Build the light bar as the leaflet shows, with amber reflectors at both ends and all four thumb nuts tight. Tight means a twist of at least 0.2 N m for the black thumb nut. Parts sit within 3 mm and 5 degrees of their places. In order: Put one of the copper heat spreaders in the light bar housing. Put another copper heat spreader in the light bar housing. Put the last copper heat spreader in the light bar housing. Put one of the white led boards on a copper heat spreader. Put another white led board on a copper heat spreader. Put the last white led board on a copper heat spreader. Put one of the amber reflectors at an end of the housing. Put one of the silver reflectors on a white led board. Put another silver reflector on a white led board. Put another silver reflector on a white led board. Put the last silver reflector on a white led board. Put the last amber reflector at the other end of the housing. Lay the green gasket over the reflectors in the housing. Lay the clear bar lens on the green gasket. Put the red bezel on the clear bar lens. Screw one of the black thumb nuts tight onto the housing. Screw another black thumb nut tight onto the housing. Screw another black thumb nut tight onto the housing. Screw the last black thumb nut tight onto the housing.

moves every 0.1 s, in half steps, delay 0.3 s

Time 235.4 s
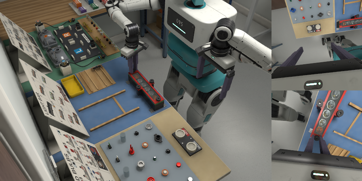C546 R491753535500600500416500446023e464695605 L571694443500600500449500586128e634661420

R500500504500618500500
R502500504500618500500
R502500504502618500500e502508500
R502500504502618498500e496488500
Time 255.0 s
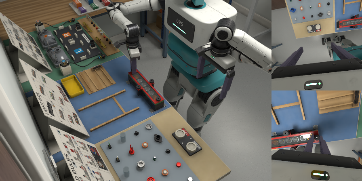C546 R491754536500600500494500600023e466700606 L571694443500600500449500586128e634661420

R500500502500570500500
R500500502500534500500
hold
hold
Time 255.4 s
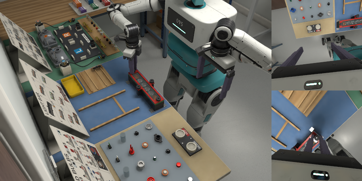C546 R491754536500600500555500583024e467702605 L571694443500600500449500586128e634661420

R502502502502498500510
R502502502502498500508
hold
hold
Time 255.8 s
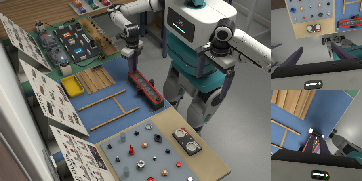C546 R491754536500600500563500578023e467702605 L571694443500600500449500586128e634661420

hold
hold
R500498500500492500500
R500498500500456500500
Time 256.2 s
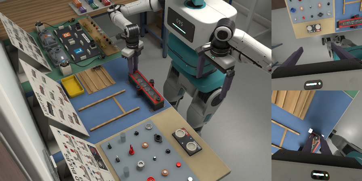C546 R491754536500600500562500578031e467702605 L571694443500600500449500586128e634661420

R500500500500418500500
R500500500500400500500
R498500500500404500484
R500500500500440500500
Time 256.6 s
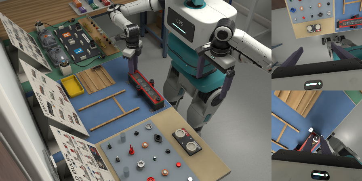C546 R491754536500600500534500594031e466701605 L571694443500600500449500586128e634661420

hold
R500500500500496498500
hold
R498500502500500500500
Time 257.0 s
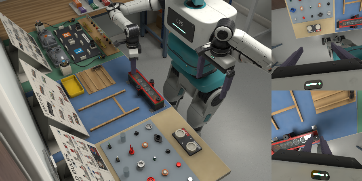C546 R491754536500600500489500599028e466699605 L571694443500600500449500586128e634661420

R498500502500508500500
R498500502500544500500
R500500502500574500490
R498500502500558502500
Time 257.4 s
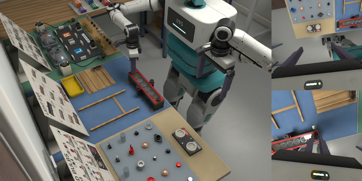C546 R491754536500600500490500600023e466699605 L571694443500600500449500586128e634661420

R498500502502524502490
R498500502502506500500
hold
hold
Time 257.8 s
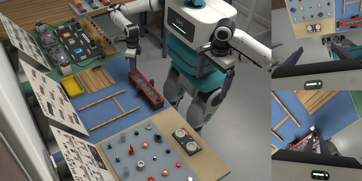C546 R491754536500600500525500597024e466701605 L571694443500600500449500586128e634661420

hold
hold
R498500502500502500510
R498500502500502500509
hold
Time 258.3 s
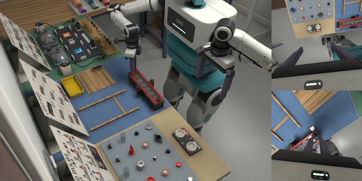C546 R491754536500600500526500597024e466701605 L571694443500600500449500586128e634661420

hold
R502490500e494482497
R500472500e487462495
R500454502500500500540e487458495
R504440504500500500540e485444495
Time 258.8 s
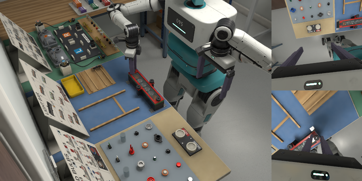C546 R491754536500600500526500596033e466699605 L571694443500600500449500586128e634661420

R507432505500500500540e486436497
R507430509500500500539e490436501
R509434511e494442501
R511444511e496450502
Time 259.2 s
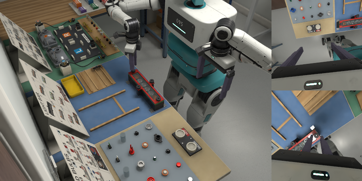C546 R492743536500600500526500596052e463688605 L571694443500600500449500586128e634661420

R511456513e499456506
R512470515e503464508
R509484511e502480504
R505494506e502492500
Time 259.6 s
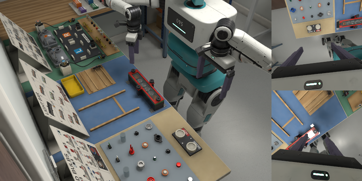C546 R494729539500600499526501596080e462676605 L571694443500600500449500586128e634661420

hold
hold
hold
hold
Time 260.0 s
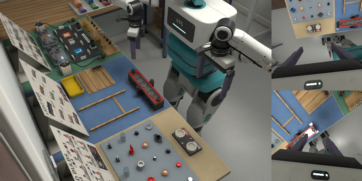C546 R495726541500600500526500596080e462673606 L571694443500600500449500586128e634661420

hold
hold
hold
hold
